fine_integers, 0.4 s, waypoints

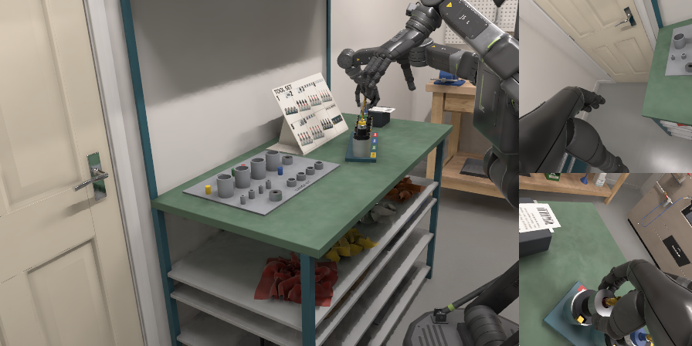R 369 -638 156, 9 0 -100, -99 -4 -9, 35, tips 15 21 124, 24 70 125, 6 72 125, -10 43 56, -22 41 51. L 406 290 423, 0 0 -100, -97 -25 0, 96, tips 15 12 123, 21 -106 124, 4 -106 125, -13 -107 122, -28 -104 102. Base. Camera 572 1453 668, 12 -92 -37, -99 -11 -5
36886,-63835,15600,-22173,21341,-1097,3476,1547,2111,12414,2401,6985,12526,593,7190,12521,-988,4270,5599,-2176,4145,5127,40591,28991,42283,-24777,19246,15,9600,1505,1199,12309,2110,-10567,12423,397,-10621,12530,-1254,-10691,12154,-2814,-10438,10222,0,0,0

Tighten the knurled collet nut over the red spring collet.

37054,-63575,15491,-11449,28876,-1402,2083,1614,3271,12190,2263,6181,12412,559,6420,12314,-998,4324,5568,-2140,4144,5125,40568,29037,42279,-24690,19374,-62,9600,1502,1198,12309,2111,-10564,12424,396,-10618,12530,-1256,-10691,12154,-2815,-10436,10223,-19,-10,2
